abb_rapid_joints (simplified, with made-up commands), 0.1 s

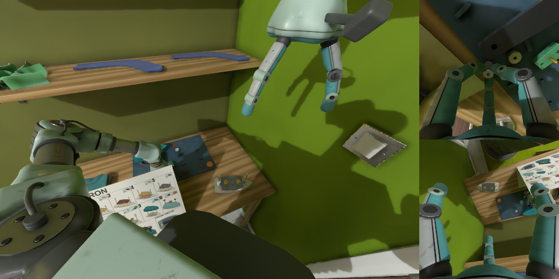R joints 160 -2 -133 83 -44 99 108, 383 24 619, 0 0 -100, 0 100 0, 142, tips 0 -82 147, 71 41 147, -71 41 147. L joints 70 70 -113 103 86 -60 -81, 357 436 48, 0 0 -100, 75 66 0, 13, tips 0 14 147, 13 -8 147, -12 -7 147. Torso joints 461. Base. Camera 100 38 745, 65 30 -70, 42 -91 0
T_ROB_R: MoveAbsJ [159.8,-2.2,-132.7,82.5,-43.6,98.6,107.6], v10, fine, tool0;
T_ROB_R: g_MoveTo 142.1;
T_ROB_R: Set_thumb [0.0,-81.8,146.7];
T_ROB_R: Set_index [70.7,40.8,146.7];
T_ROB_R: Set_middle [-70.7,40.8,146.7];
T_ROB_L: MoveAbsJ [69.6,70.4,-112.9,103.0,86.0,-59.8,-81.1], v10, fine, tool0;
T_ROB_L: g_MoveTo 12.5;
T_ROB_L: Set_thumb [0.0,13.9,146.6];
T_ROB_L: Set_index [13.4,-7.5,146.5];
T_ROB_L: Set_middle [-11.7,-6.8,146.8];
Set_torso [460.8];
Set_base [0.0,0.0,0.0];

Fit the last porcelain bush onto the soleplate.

T_ROB_L: MoveAbsJ [72.0,72.2,-112.3,105.6,88.1,-63.2,-80.5], v150, fine, tool0;
T_ROB_L: g_MoveTo 0.5;
T_ROB_L: Set_thumb [0.0,7.3,143.6];
T_ROB_L: Set_index [4.8,-3.1,142.3];
T_ROB_L: Set_middle [-2.6,-1.6,141.8];
